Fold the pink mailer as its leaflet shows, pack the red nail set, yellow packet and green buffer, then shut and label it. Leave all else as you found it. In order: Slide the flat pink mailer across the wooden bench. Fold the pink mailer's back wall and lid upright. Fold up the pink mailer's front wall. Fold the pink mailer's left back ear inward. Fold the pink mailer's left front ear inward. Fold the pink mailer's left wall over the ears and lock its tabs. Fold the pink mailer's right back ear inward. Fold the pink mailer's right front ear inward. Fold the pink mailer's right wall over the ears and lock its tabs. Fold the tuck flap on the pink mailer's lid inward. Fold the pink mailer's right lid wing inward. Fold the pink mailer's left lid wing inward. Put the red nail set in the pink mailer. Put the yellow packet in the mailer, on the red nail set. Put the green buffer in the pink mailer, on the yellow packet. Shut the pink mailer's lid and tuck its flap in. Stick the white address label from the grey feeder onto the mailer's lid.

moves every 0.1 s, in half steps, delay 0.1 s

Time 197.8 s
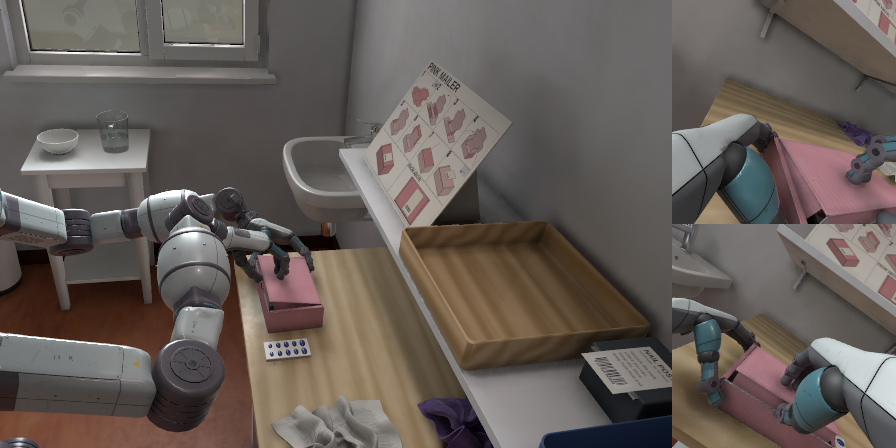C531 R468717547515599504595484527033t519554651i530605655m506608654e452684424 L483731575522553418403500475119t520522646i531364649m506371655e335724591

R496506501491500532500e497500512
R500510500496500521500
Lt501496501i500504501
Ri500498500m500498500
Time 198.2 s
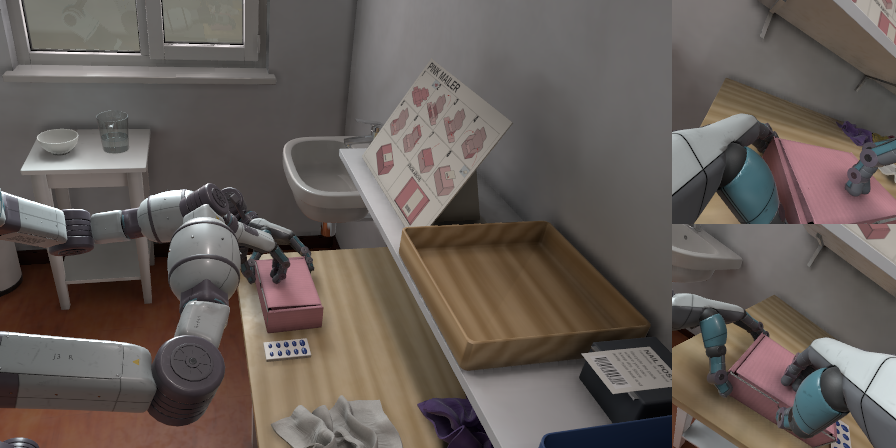C531 R467718547501600500596499527038t518549652i530606655m506608654e452684426 L483731575521553418403500475119t520523646i531364649m506371655e335724591

R500500500500500500500 L500500500500500500500
hold
Ri500499500
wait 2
R500502500
R499504498498500501500
R499510498
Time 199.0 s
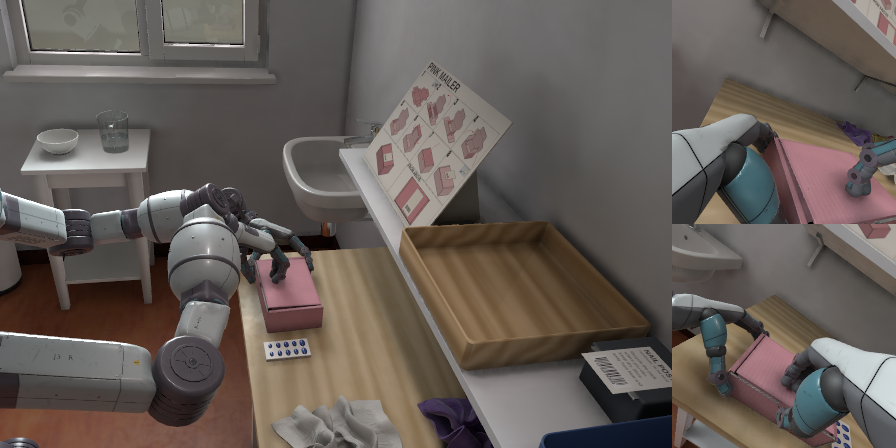C531 R467718547501600500596499527037t518548652i530605654m506606654e452684426 L483731575522553418403501475119t521523646i530365649m506371655e335725591

R499516498
R499520498
R500518500
R500512500i500499500 Lt501496502i499503502
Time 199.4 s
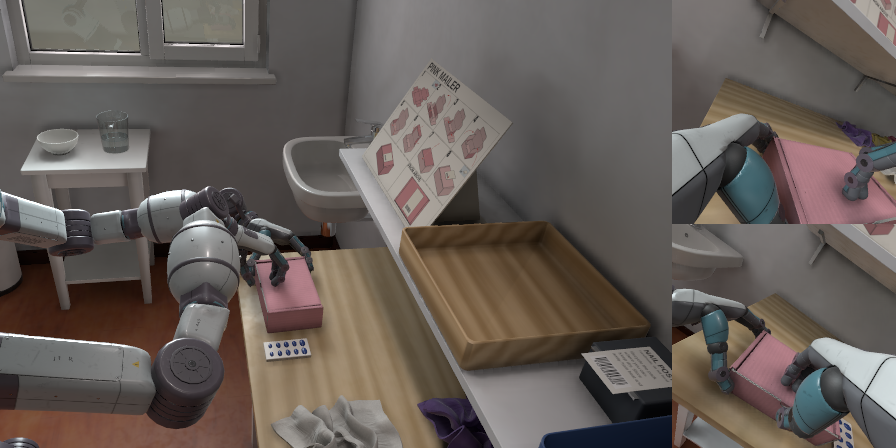C531 R467720547501600500596499527037t518548652i530606654m506606654e451685425 L483731575522553418403501475119t520523646i530365649m506371655e335725590

R500510500500500503500
hold
hold
R498482501t503485501i500497501m500499501
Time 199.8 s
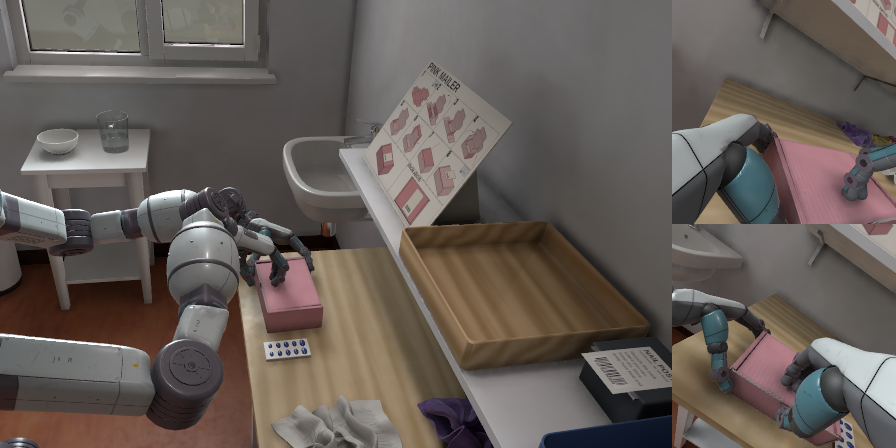C531 R467720547501600501596499527037t518548652i530605654m506606654e451686425 L483731575521553418403501475119t520523646i529364649m506371655e335725591

R498454497498502501500t503484501i500494501m500495501
R507434472501504494500i500491500m500492500e516464481
R520432443504502485500i500490500m500490500e522464446
R532434413506502475500i500489500m500489500e525468414
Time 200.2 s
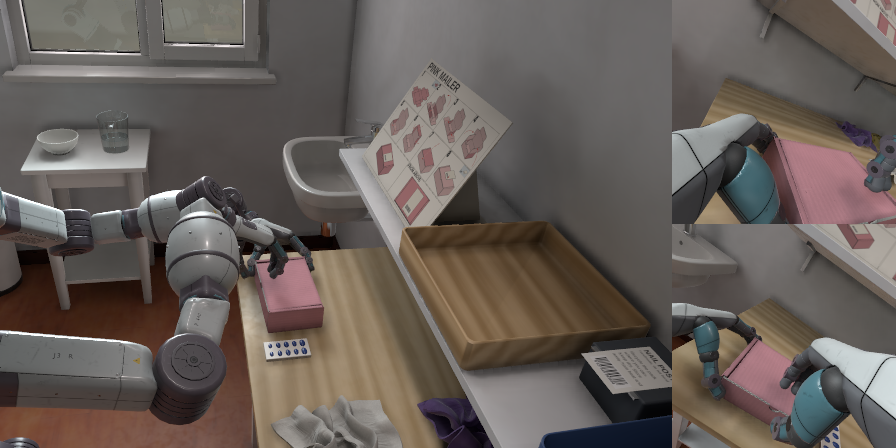C531 R469708541507600502596493526044t521533653i530596655m506598654e454680420 L483731575521553418403500475119t522524646i529364649m506371655e335724591

R538438397507502470500i500489500m500489500e522474396
R540438390506502468500i500494500m500489500e518472387
R540436390506502468500i500494500m500495500e511470382
R540438390506500468500t500499500i500498500m500499500e504470379
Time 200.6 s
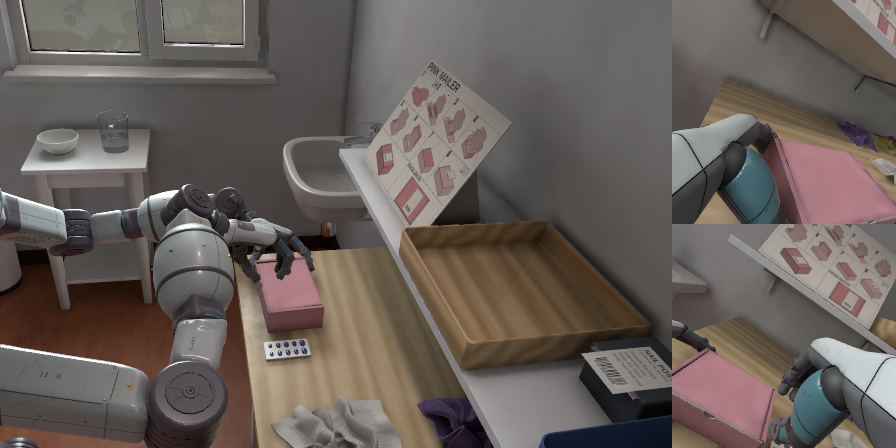C531 R478694518530595507592469523033t521533653i530586655m506585655e458674396 L483731575522553418403500475119t522524646i529364649m506371655e335724591

R540440390506500468500t500504499i500495499m500500499e497472380 Lt498495501m500508501
R543440390508502467500t500501500i500499500m500498500e489476378
R541440392508502467500t500502500i500497500m500499500e480476377
R541440392508502467500t501505499i500496499m500498500e472480376
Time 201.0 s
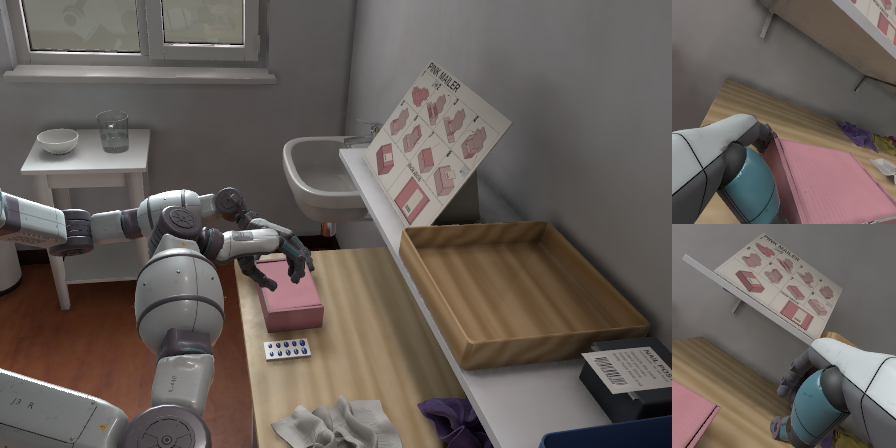C531 R488680495553584513582446520029t521534653i530583655m506585654e456668369 L483731575522553418403500475119t521523646i529364649m506371655e335724591

R543442390506502468500t500499500i500501500e464482379
R546444391507502470500i500502500e457484382
R550446393506502471500e451486384
R552450393505502474500e444486389
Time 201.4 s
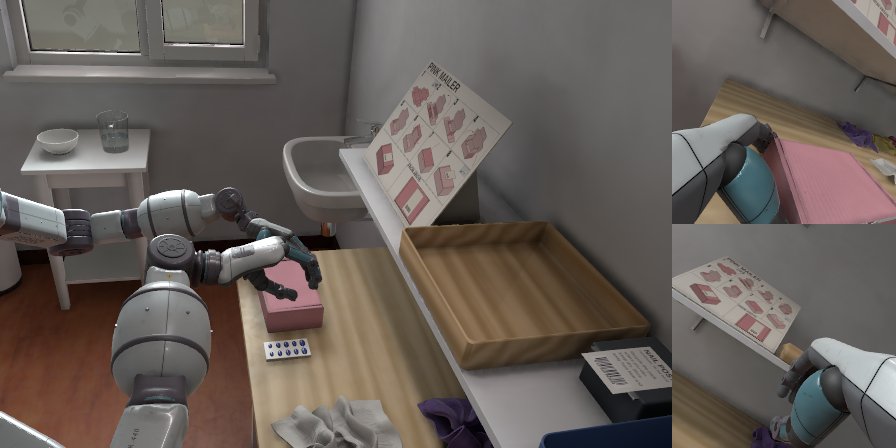C531 R499667472571569516567428516029t521534653i530583655m506583654e447665343 L483731575522553418403500475119t521523646i529364649m506371655e335724591

R558454394504502479500t500499500e441484394
R565458394504500482500e436484401
R568460394505500484500e434486409
R570462393504500485500e436486421
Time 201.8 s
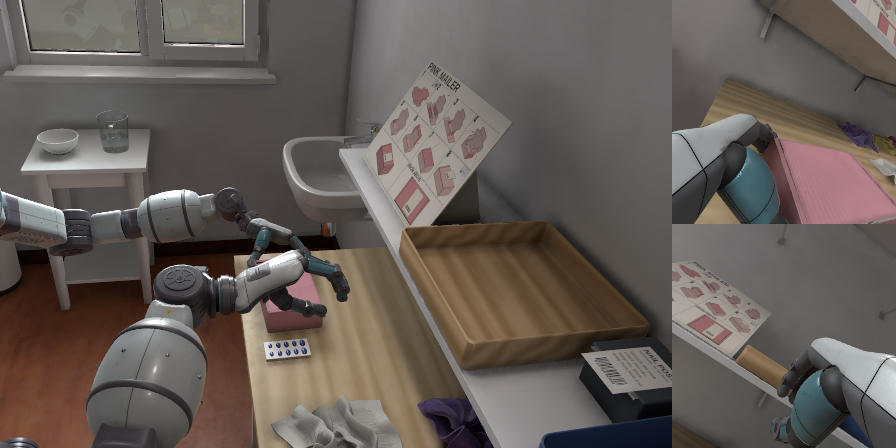C531 R513657449580558517556418513030t521533653i530583655m506583654e434661322 L483731575522553418403500475119t521523646i529364649m506371655e335724591

R571462394504500485500e440488433
R571460394504502485500e443490440
R571462394504502485500e447492450
R571462394505500486500e451490454
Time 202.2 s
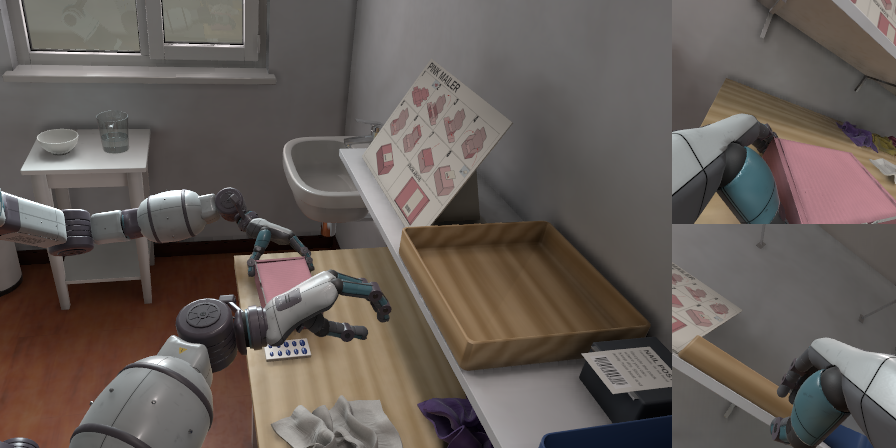C531 R529648426586548518547412510030t521533653i530583655m506583654e422659308 L483731575522553418403500475119t521523646i529364649m506371655e335724590

R571462394505500486500e457494462
R569462396502502486500e466496471
R572464399502502486500e474496479
R574472415503500488500e490502493
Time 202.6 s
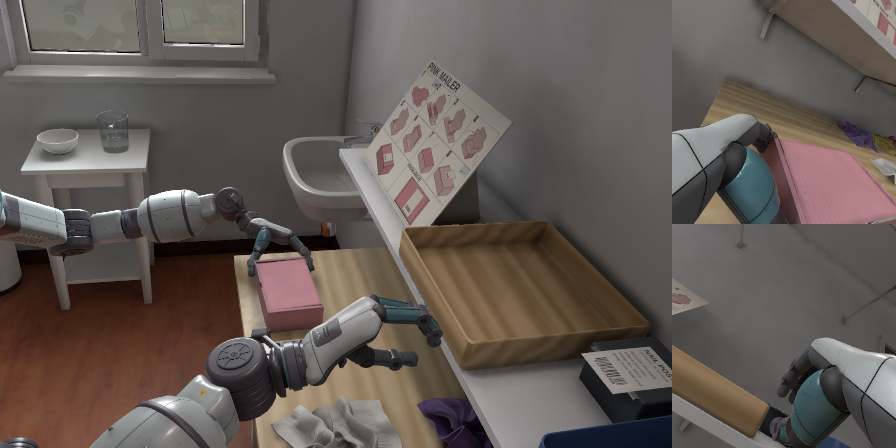C531 R545639404590539518538408508030t521533653i530583655m506583654e414657302 L483731575522553418403500475119t521523646i529364649m506371655e335725591

R579476436503500490500
R586492468502502493500
R592500496
R595506516e562512556
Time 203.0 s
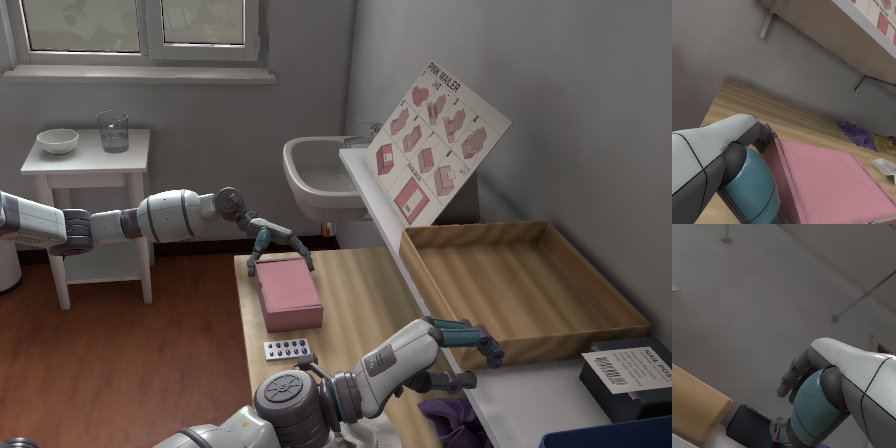C531 R563636395592535519534406507030t521533653i530583655m506583654e420660307 L483731575522553418403500475119t521523646i529364649m506371655e335724591

R596506521e564508562
R594506522e562512566
R588506521e558514567
R555504514
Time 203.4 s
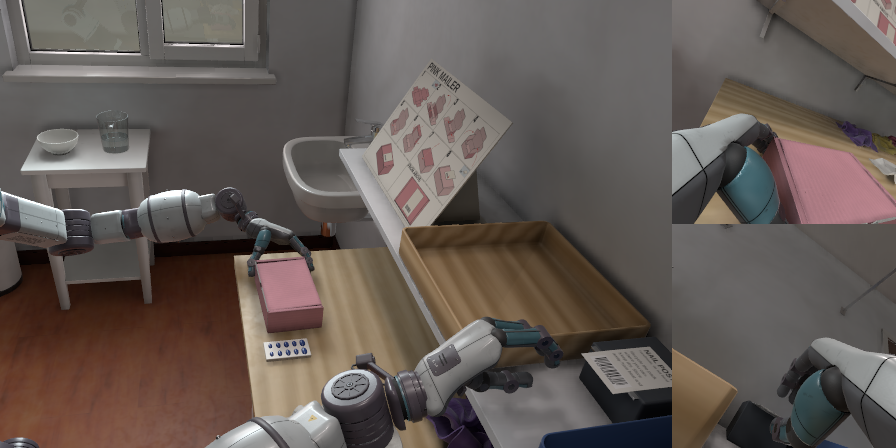C531 R583638399592535519534406507030t521533653i530583655m506583654e433662321 L483731575521553418403500475119t521523646i529364649m506371655e335724591

R518502507
R498498501
hold
hold
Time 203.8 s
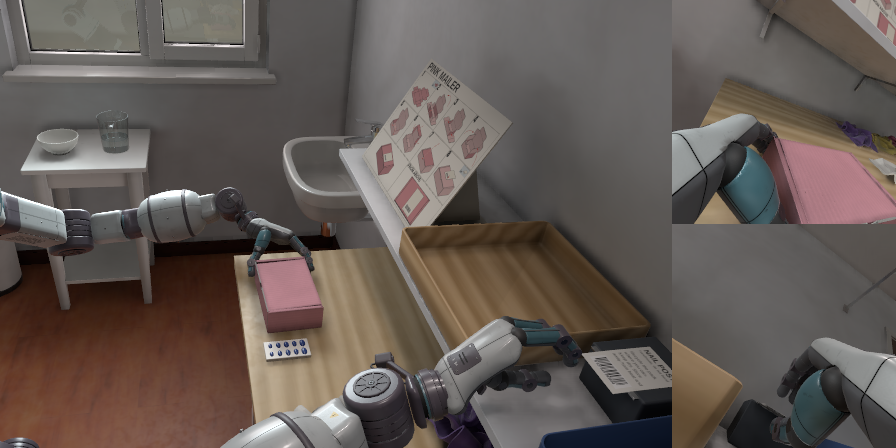C531 R586638400592534518534406506030t521533653i530583655m506583654e434663323 L483731575522553418403500475119t521523646i529364649m506371655e335724591

hold
R516500498
R530500497
R537500500 Li501504502
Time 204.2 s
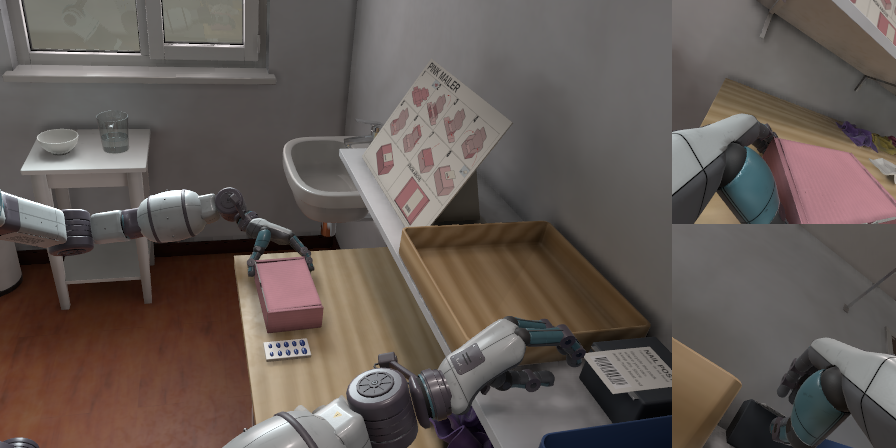C531 R589638400592534518534406506030t521533653i530583655m506583654e436663325 L483731575522553418403500475119t521523646i529364649m506371655e335724591

R537500500
R535498496
R535500496499498498500
R536500498e519500528
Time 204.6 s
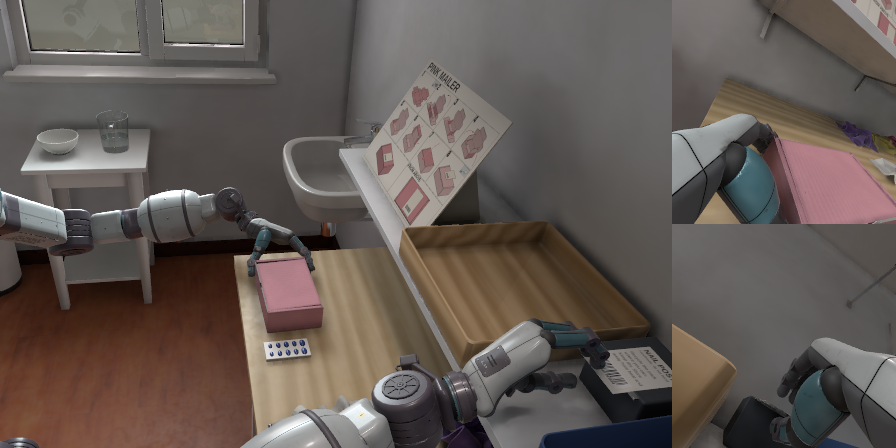C531 R597637399592534519533406507030t521533653i530583655m506583654e440665331 L483731575522553418403500475119t521523646i530363649m506371655e335724591

R533502498e520494527
R520498497e510500517
Re505500506
hold
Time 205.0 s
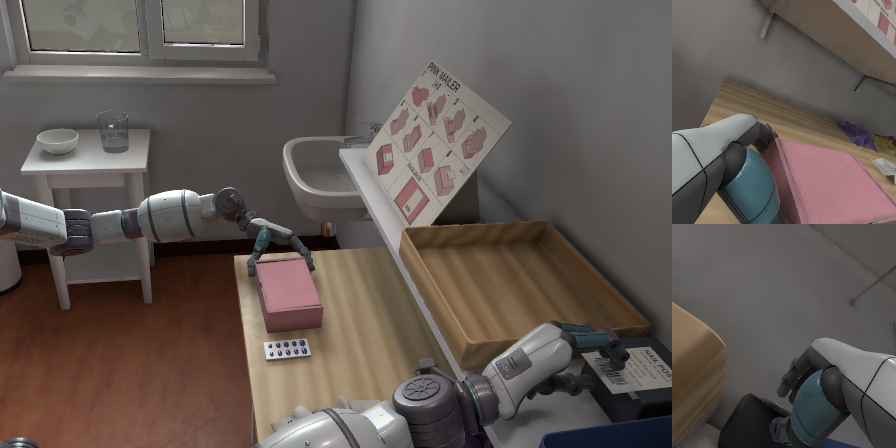C531 R602638399592534519533406507030t521533653i530583655m506583654e443664335 L483731575522553418403500475119t521523646i530363649m506371655e335724591

hold
hold
hold
Rt500503500i500497500m500497500
Rt500505500i500495500m500496500
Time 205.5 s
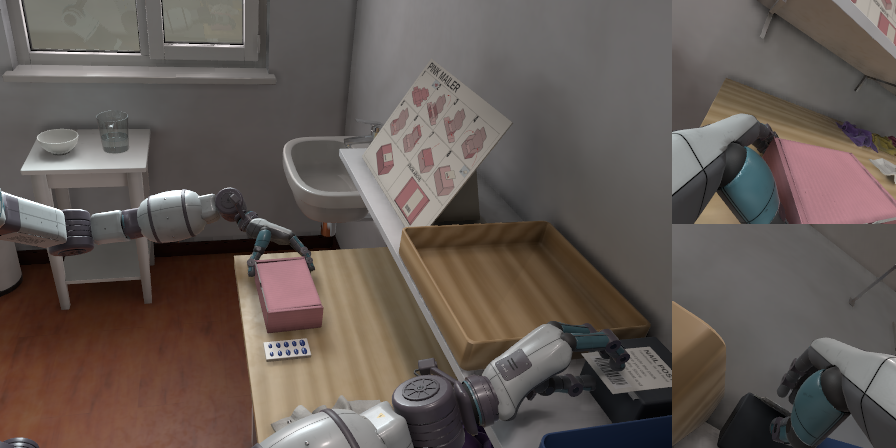C531 R601638399592534519533406507029t521533653i530583655m506583654e443664335 L483731575522553418403500475119t521523646i530363649m506371655e335724591

Ri500495500m500496500
Rt500504500i500495500m499496500
Rt500504500i500495500m499496500
Ri500495500m500496500
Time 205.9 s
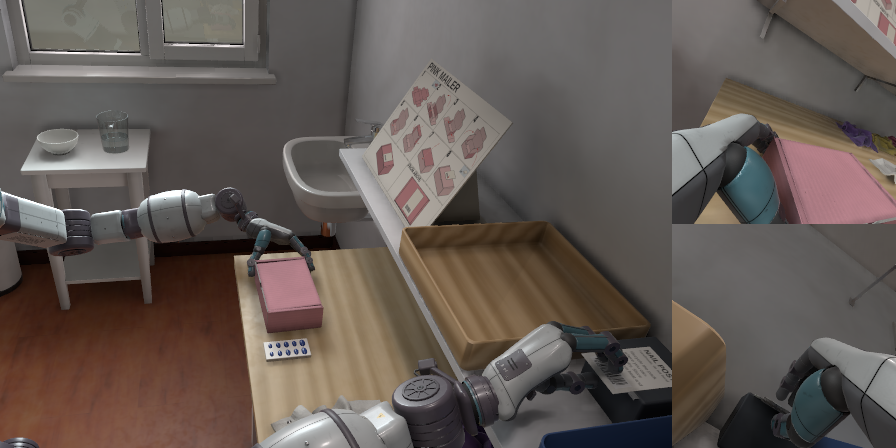C531 R601638399592534519533406507017t521539653i530576655m506577654e443664335 L483731575522553418403500475119t521523646i530363649m506371655e335724591

Rt500504500i500495500m500496500
Rt500504500i500495500m500496500
Rt500504500i500495500m500496500
Rt500504500i500494500m500496500
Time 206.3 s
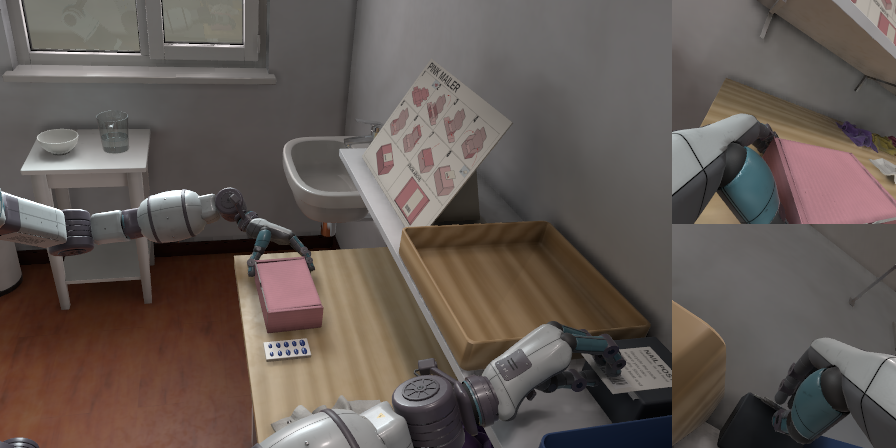C531 R601638399592534519533406507007t522544653i530570655m506572654e443664335 L483731575522553418403500475119t521523646i530363649m506371655e335724591

Rt500504500i500494500m500496500
Rt500504500m500496500
Rt500504500i500499499m500495500
Rt500501500i500498499m500498500
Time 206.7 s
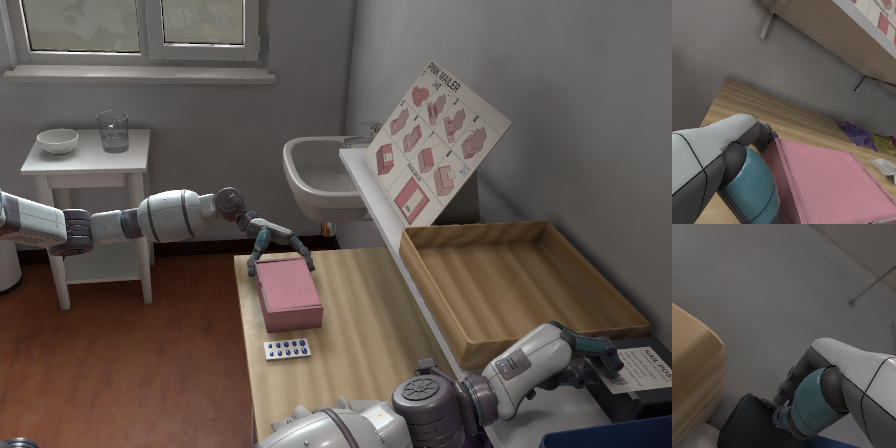C531 R601637399592534519533406507000t522546654i530567655m506567654e443664335 L483731575522553418403500475119t521523646i530363649m506371655e335724591

Rt500507498i500492498
Rt501513495i499488496m500498498
Rt502518493i499485494m501496497
R501502502
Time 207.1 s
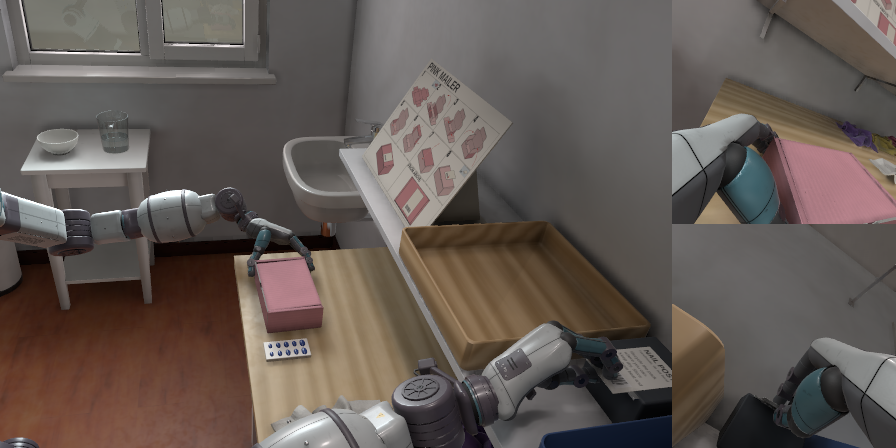C531 R601637399592533519533406507000t521548653i530566655m506566653e443664335 L483731575522553418403500475119t521523646i530363649m506371655e335724591

Rt502516494
Rm500497499
hold
hold
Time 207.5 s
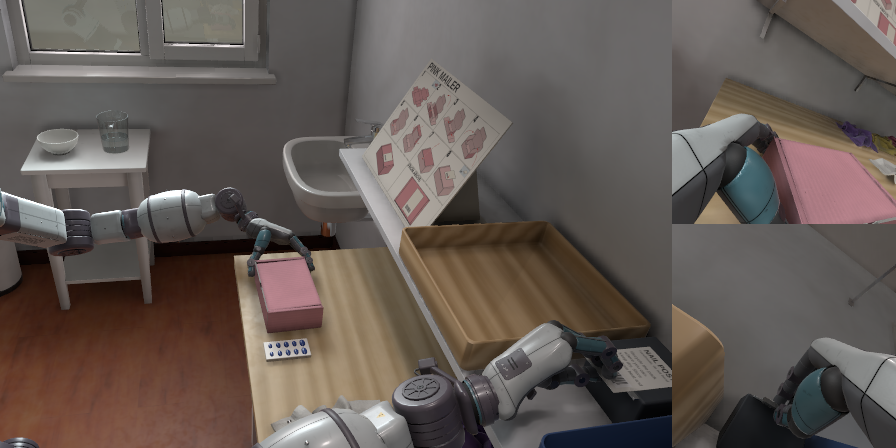C531 R601637399592533519533406507000t522549653i530565655m506566653e443664335 L483731575522553418403500475119t521523646i530363649m506371655e335724591

R489498498
R480494497500502503500
R471490494
R470486493 Lt500496502i499505502
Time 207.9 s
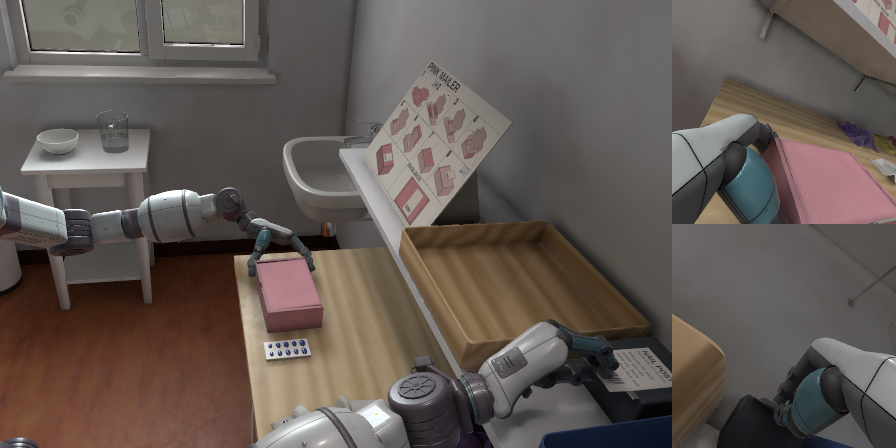C531 R598636398592534518533406507000t522550652i530565655m506567654e441662332 L483731575522553418403500475119t521523646i530363649m506371655e335724591

R471490494
R470488493
R462484493
R454480492
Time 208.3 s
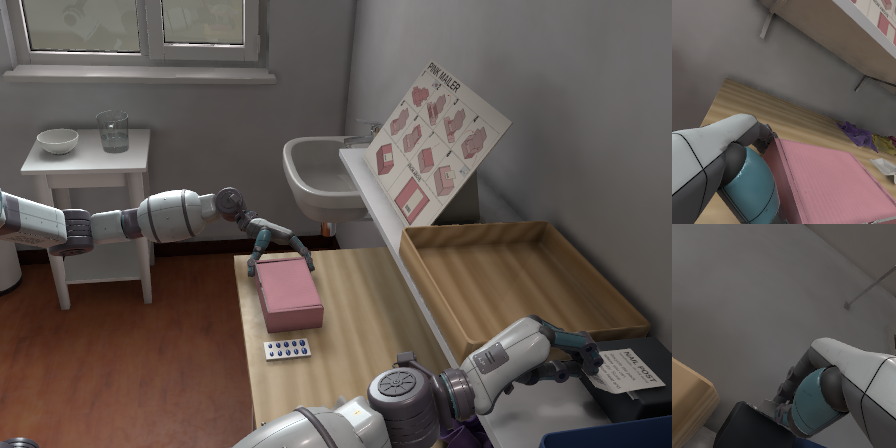C531 R591633397592534518534406507000t521550652i530565655m506567654e436660325 L483731575521553418403500475119t521524646i530363649m506371655e335724591

R450480490
R450478490
R448480491
R443482488e463478458
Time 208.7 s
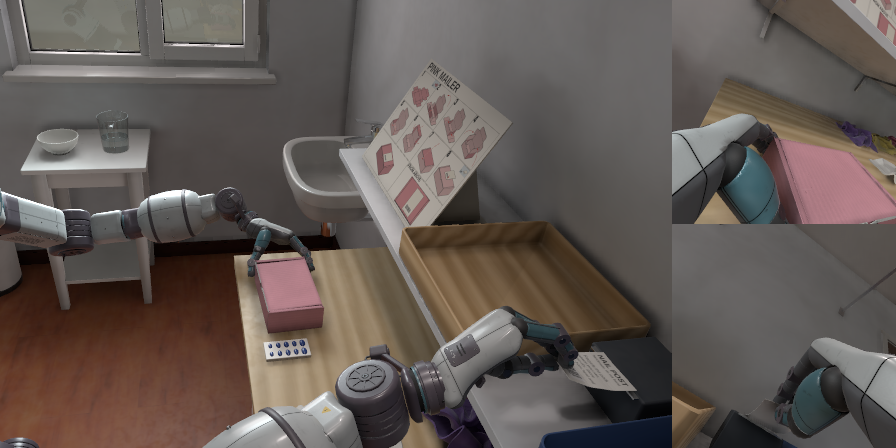C531 R580629395592534518534406507000t521550652i530565655m506567654e430657316 L483731575521553418403500475119t521524646i530363649m506371655e335724591

R429484486
R412486483
R404488482t503513496
R403488480e434480445
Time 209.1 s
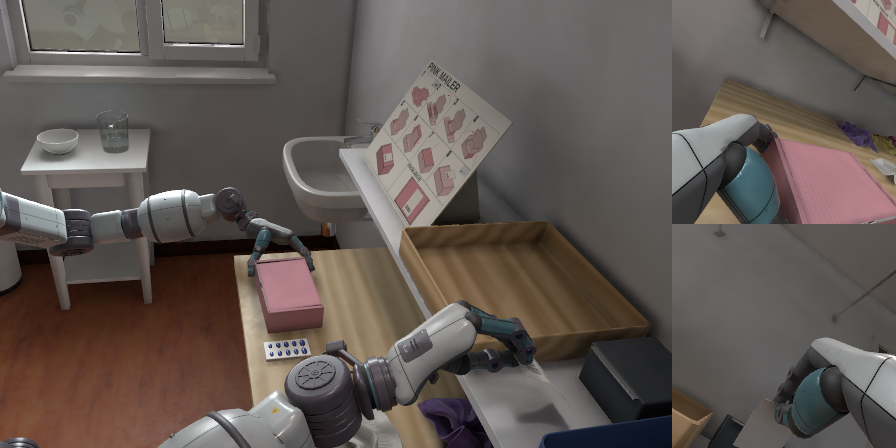C531 R562626391592534518534406507000t521550652i530565655m506567654e418654305 L483731575521553418403500475119t521524646i530363649m506371655e335725591

R404488482
R404490485
R408494491
R413498500
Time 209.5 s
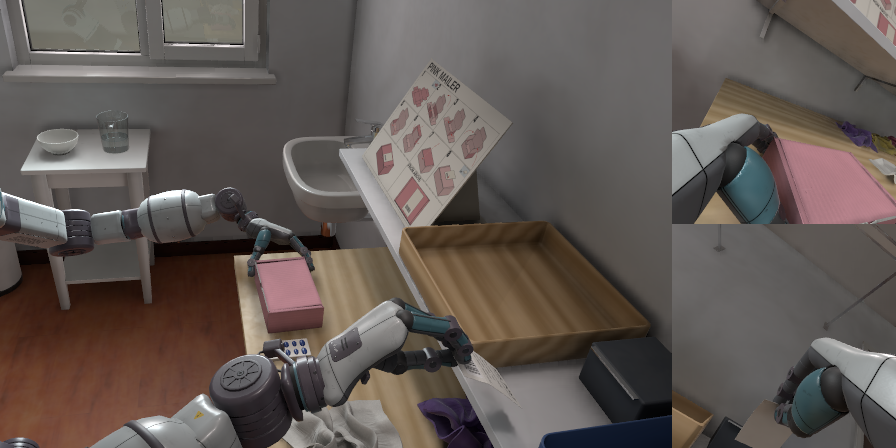C531 R541624388592534518534406507000t522550652i530565655m506567654e403651294 L483731575522553418403500475119t521524646i530363649m506371655e335725591

R427508522
R439516546m500495497e487496492
R454528572e517500510
R463536590500498500500e540510523
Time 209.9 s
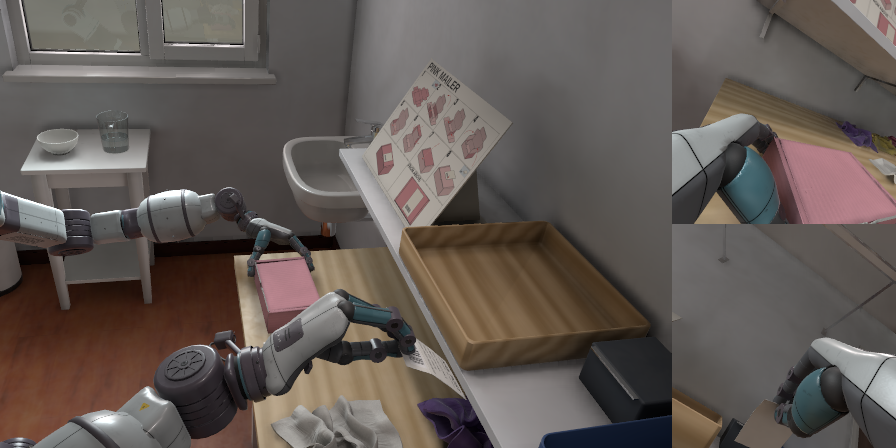C531 R527627396592534518534406507000t522550652i530565655m506567654e400651292 L483730575522553418403500475119t521524646i529363649m506371655e335724590

R468542601e554518532
R470538603
R468538604500498500500
R468542601e564522549
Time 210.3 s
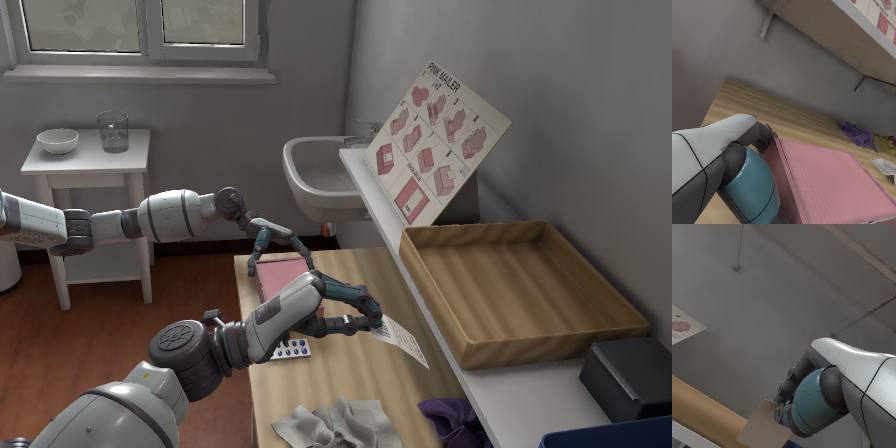C531 R520636418592534519534406507000t522550652i530565655m506567653e413656301 L483731575521553418403500475119t522524646i530363649m506371655e335725591

R468542601
R470542603 Lt498495501i501505501
R468542604500498500500e568532571
R470540603e566528575
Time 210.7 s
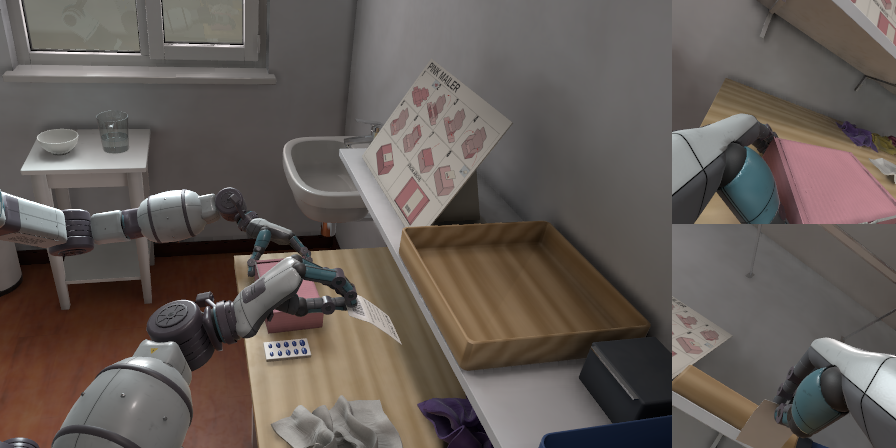C531 R512645440592534520533406507000t522550652i530565655m506567653e427662314 L483731575521553418403500475119t521523646i530364649m506371655e335724591

R468540601e564530579
R468540601498498501500e560536587
R467540602e557536590
R468542601e554536595
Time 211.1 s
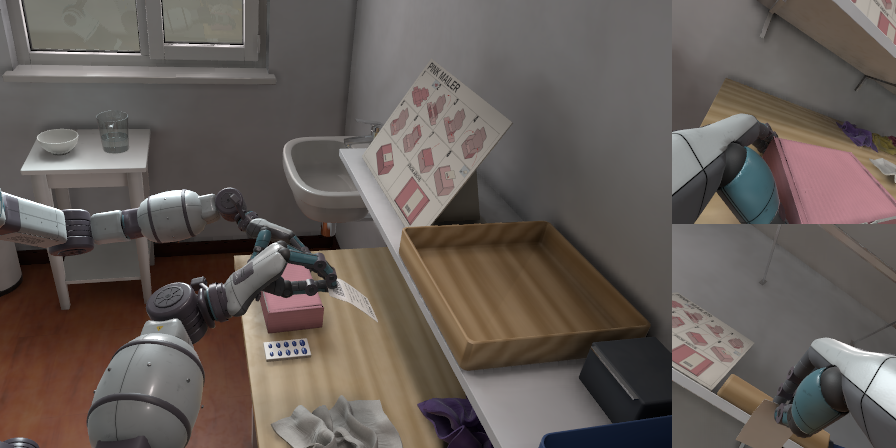C531 R505653462591535521534406508000t522550652i530565655m506567653e440669333 L483731575522553418403500475119t521523646i530365649m506371655e335724591

R468540601500498500500e546538595
R468540604e542538599
R467540602e538536604
R468542601e531536604
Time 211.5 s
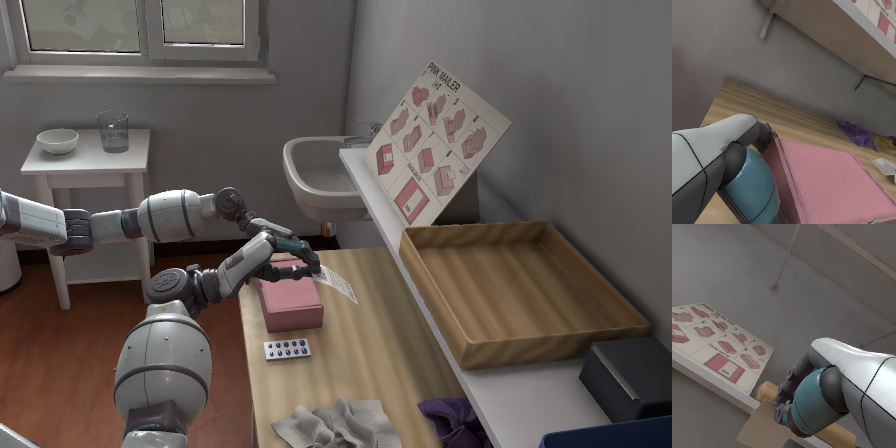C531 R498662484591535522534406508000t522550652i530565655m506567653e449677354 L483731575522553418403500475119t521523646i530365649m506371655e335724591

R468540601500498500500e524536605
R468538601e518534604
R467542602e514534605
R467540602500498500500e508532607
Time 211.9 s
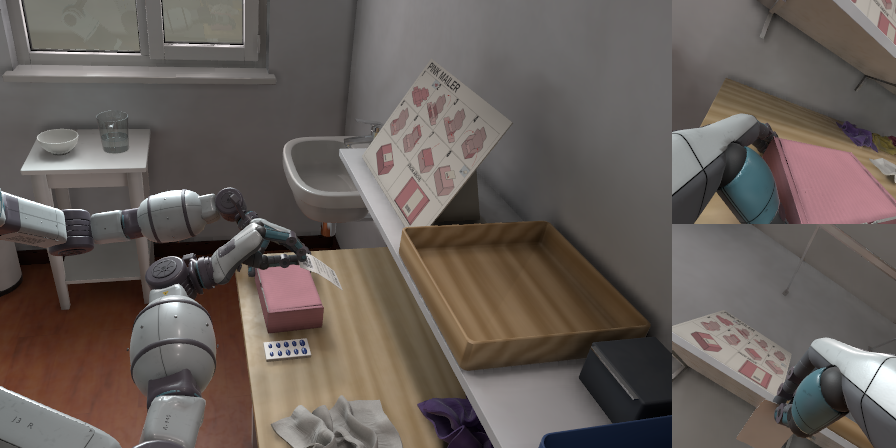C531 R491671506591535522534406508000t522550652i530565655m506567653e453685378 L483731575522553418403500475119t521523646i530365649m506371655e335724591

R468540601e502530603
R468540601500498500500e497528602
R468540601e492528603
R467542600e487526600
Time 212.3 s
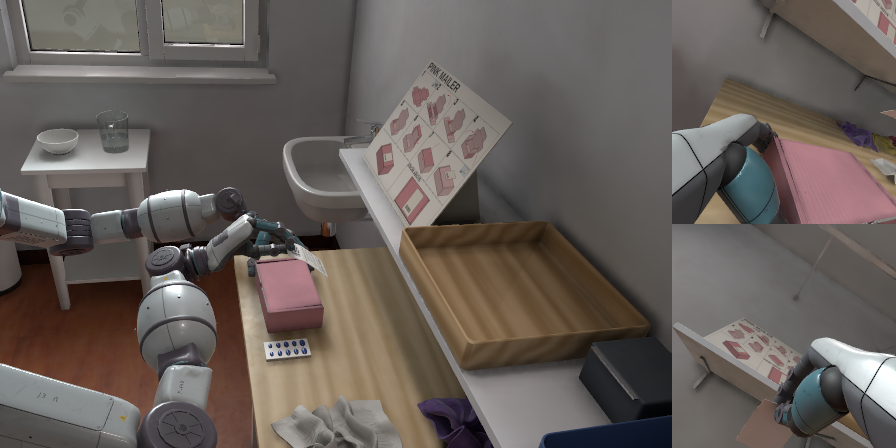C531 R484679528591535523534406509000t522550652i530565655m506567653e453691401 L483731575522553418403500475119t521523646i530365649m506371655e335724591

R472548586e484526585
R478552571500498503500e480526567
R488564544498498507500e482530539 Lt500496501i499503501
R496568521497498510500e484532515
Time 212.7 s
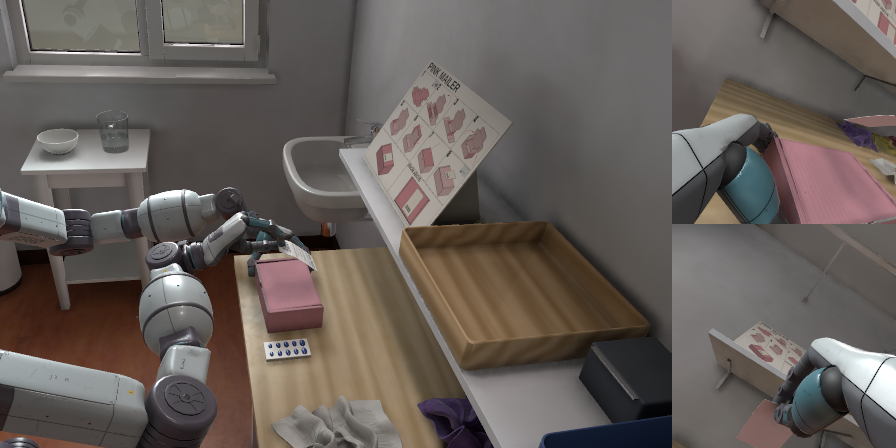C531 R479691544590537523535407510000t522550652i530565655m506567653e449697416 L483731575522553418403500475119t521523646i530365649m506371655e335724591

R496568505497498512500e486532501
R496560498496498515500e488526497
R492550496496500518500e489522496
R489542496496500518500e490518497
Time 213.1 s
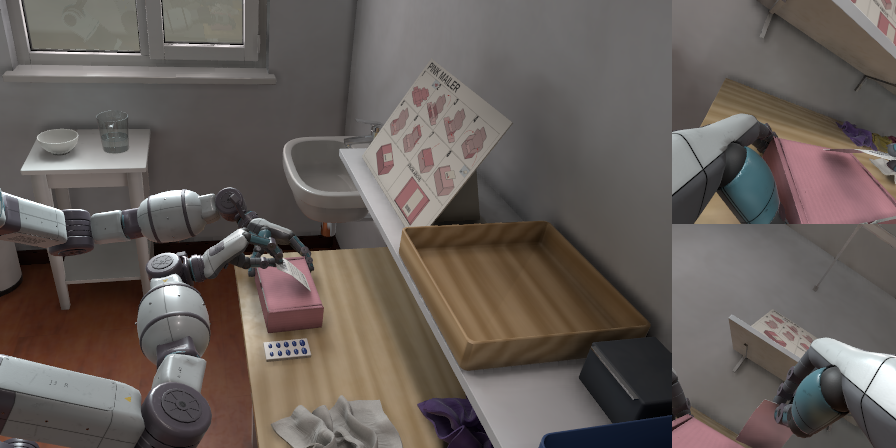C531 R478705544585547522545412512000t522550652i530565655m506567653e446703415 L483731575522553418403500475119t521523646i529365649m506371655e335724591

R490534497496500518500
R493532498494500519500
R496526498496500521500
R497524500496500518500
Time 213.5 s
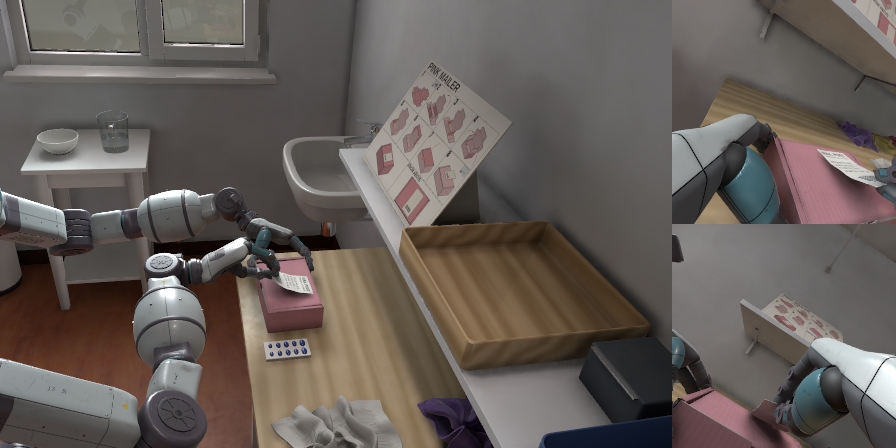C531 R476713544578559521557419515000t522550652i530565655m506567653e444707415 L483731575522553418403500475119t521523646i529365649m506371655e335724591

R500514500497500512500
hold
R500498500
hold
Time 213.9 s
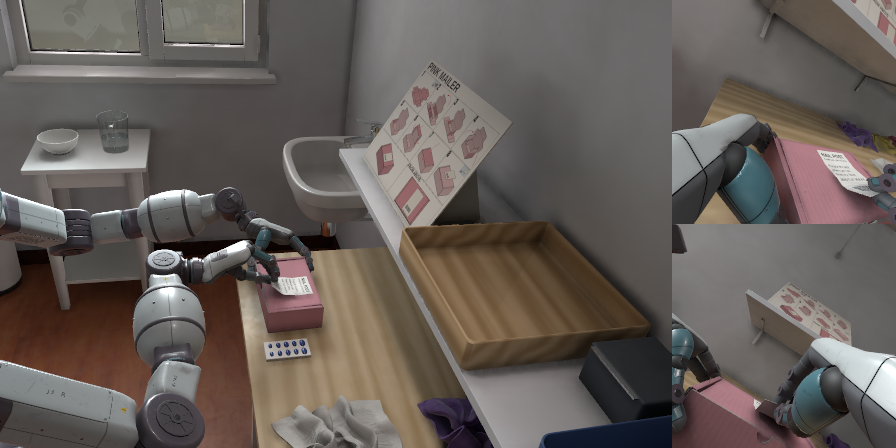C531 R476715544575564520561423516000t522550652i530565655m506567653e443708415 L483731575522553418403500475119t521523646i529365649m506371655e335724591

hold
hold
Li501504502
R502498499
Re504492499
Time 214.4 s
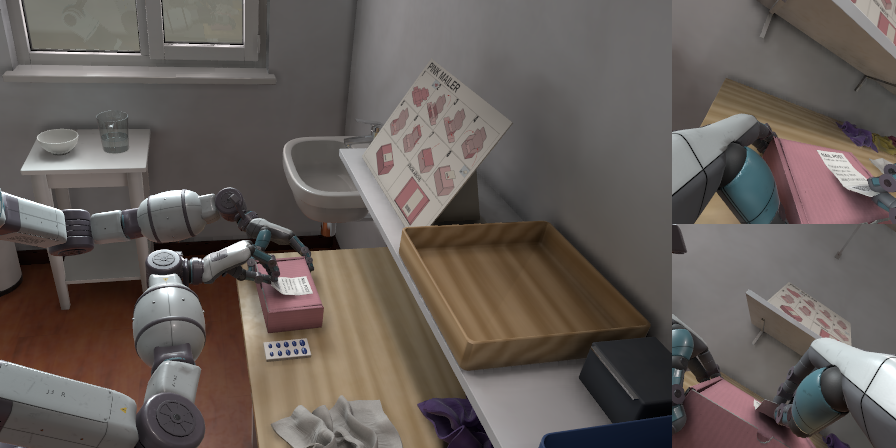C531 R476714544575564520561423516000t522550652i530565655m506567653e443708415 L483731575522553418403500475119t521523646i529364649m506371655e335724591

hold
hold
hold
R500508500
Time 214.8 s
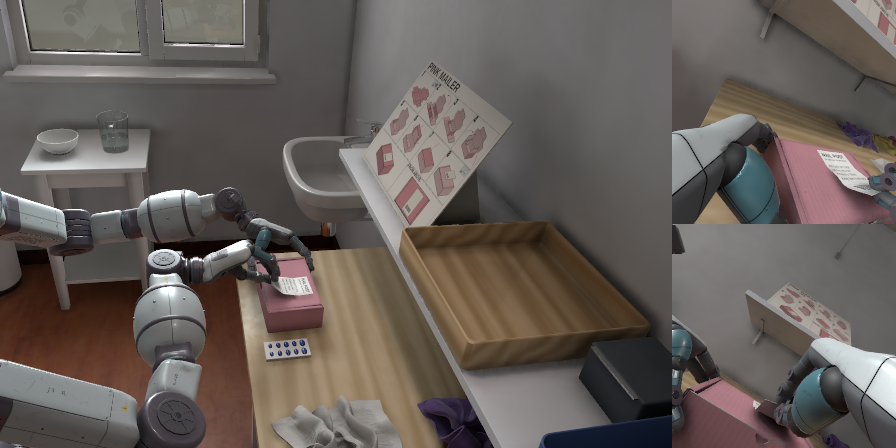C531 R476714544575563520561423516000t522550652i530565655m506567653e444707415 L483731575522553418403500475119t521523646i530364649m506371655e335724591

R500514500
hold
hold
R500500500
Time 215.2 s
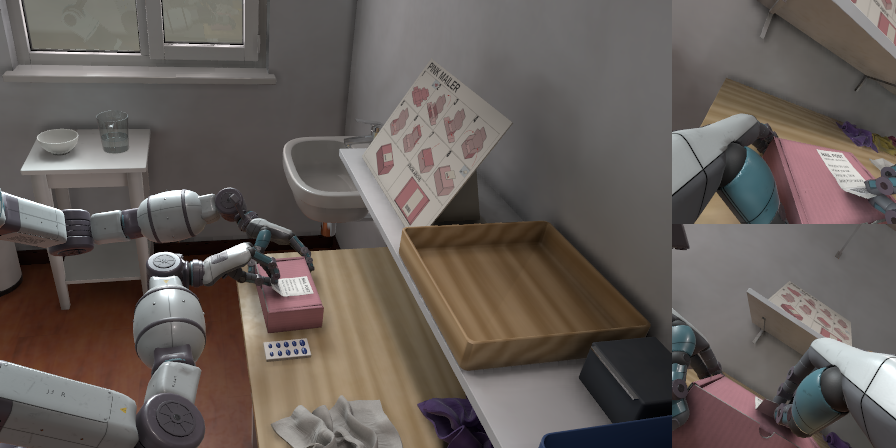C531 R476716544575564520561423516000t522550652i530565655m506567653e443708415 L483731575522553418403500475119t521523646i530364649m506371655e335724591

hold
Rt503510496i499490496m500497498
R500498500t501503499i500497499m500499500
R500494500t500499500i500501500m500501500
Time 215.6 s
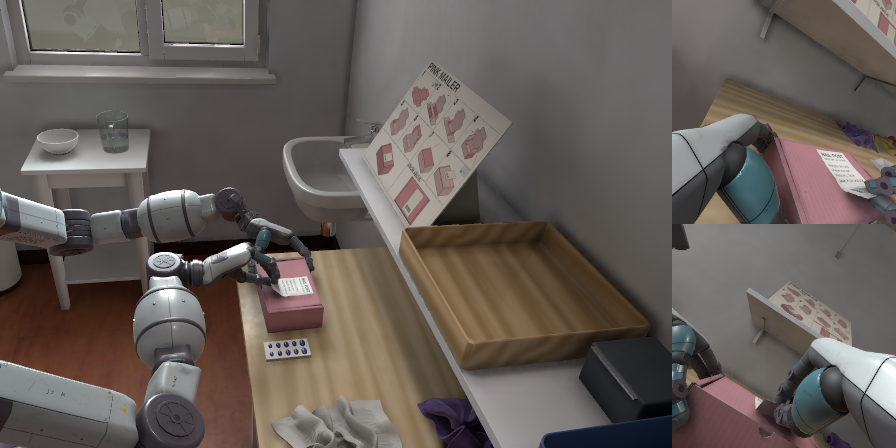C531 R476716544575564520561423516000t522550652i530565655m506567653e443708415 L483731575522553418403500475119t521523646i530364649m506371655e335724591

R500492500
R500492500t500499500i500501500m500501500
R500492500t500499500i500501500m500501500
R500492500t500497500i500503500m500503500
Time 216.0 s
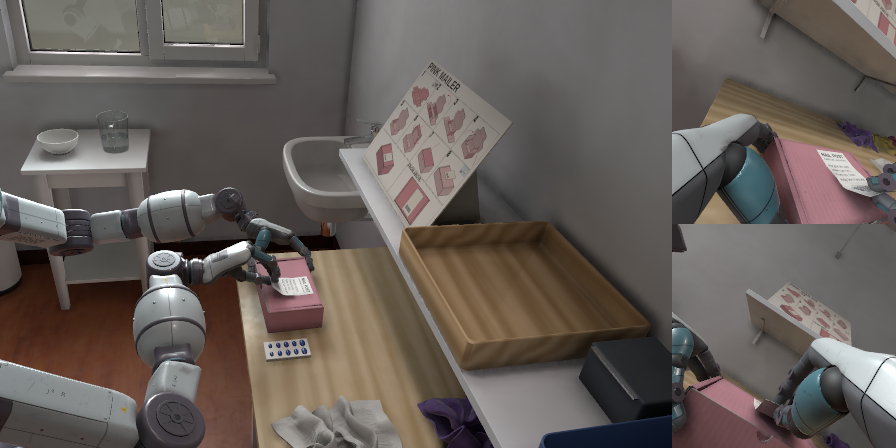C531 R476714544575564520561423516000t521548653i530566655m506568654e444707415 L483731575522553418403500475119t521523646i530364649m506371655e335724591

R499490498t500492500i500508499m500507500
R497486500t500486501i500512500m500510501
R494482499t500482500i500513500m500512501e507488502
R493482498t501481499i500513500m500512500
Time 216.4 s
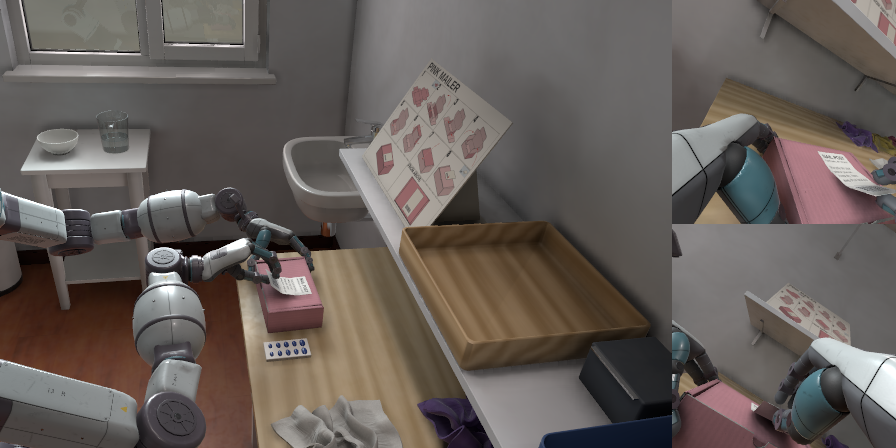C531 R476712543575564520561423516018t521538653i530576655m506577654e444706415 L483731575522553418403500475119t521523646i530364649m506371655e335724591

R488478497497500510500t501481499i500512500m500512500
R482472496494500522500t500482498i500511500m500512500
R484474495491500534500t500483498i500511500m500511500e502490513
R494482495490502543500t500486499i500509500m500509500e504488515
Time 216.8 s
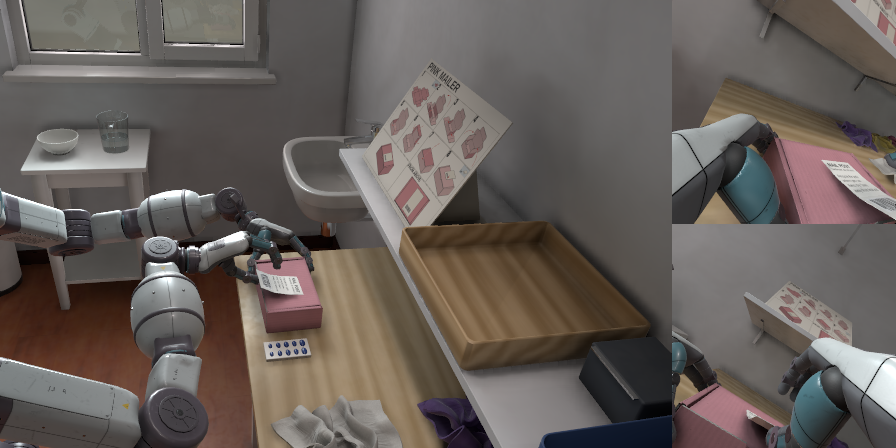C531 R472707543567572518569430519056t522515652i530591655m505592654e445704416 L483731575521553418403500475119t521523646i530365649m506371655e335724591

R513492498486500551500t500492500m500505500e503488520
R529504498483500558500t500498501e501490524
R534510499484500562500t499503501e500488530
R536512501486500561500t499505501e499484536
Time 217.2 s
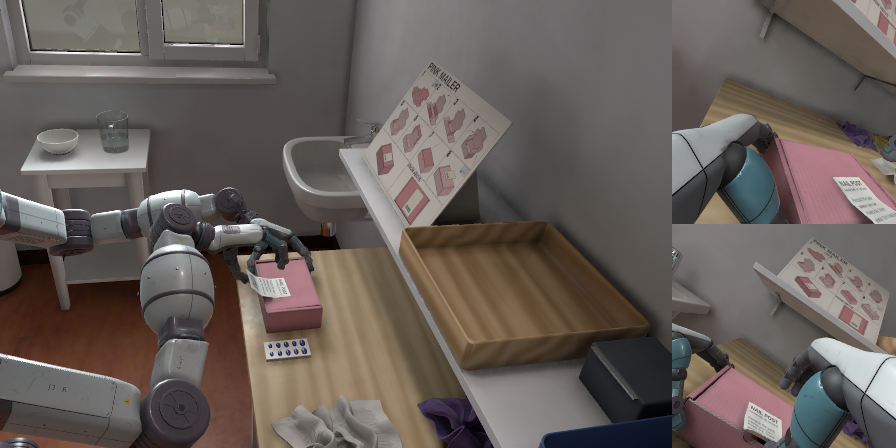C531 R473707542539591510588459524073t522505651i530598655m505598654e445702420 L483731575521553418403500475119t521523646i530365649m506371655e335724591

R533516500486500558500t499507501e504474532
R529522498487500550500t499507500e514458519
R519532498493500528500t498507500e519460498
R508542497497500510500t497505500e516476481
